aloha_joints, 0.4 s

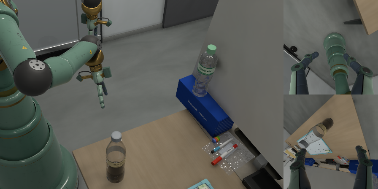R joints 20 87 -40 128 51 -93 -20, 265 -381 261, 5 -47 -88, 45 80 -40, 83, tips 0 -50 96, 0 49 97. L joints 84 -5 -89 84 -98 91 -40, 327 -137 297, 0 0 -100, -63 -78 0, 43, tips 0 28 96, 0 -26 97. Torso joints 493. Camera -15 -1054 1065, 36 58 -73, 89 -46 7
[1.465, -0.096, -1.558, 1.459, -1.713, 1.582, -0.695, 0.52, 0.000, 0.028, 0.096, 0.000, -0.026, 0.097, 0.353, 1.520, -0.695, 2.239, 0.898, -1.615, -0.341, 1.00, 0.000, -0.050, 0.096, 0.000, 0.049, 0.097, 0.493]

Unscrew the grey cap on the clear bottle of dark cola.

[1.465, -0.128, -1.603, 1.422, -1.706, 1.536, -1.253, 0.53, 0.000, 0.029, 0.097, 0.000, -0.027, 0.097, 0.196, 1.498, -0.829, 2.233, 0.439, -1.520, -0.039, 1.00, 0.000, -0.049, 0.096, 0.000, 0.049, 0.097, 0.493]
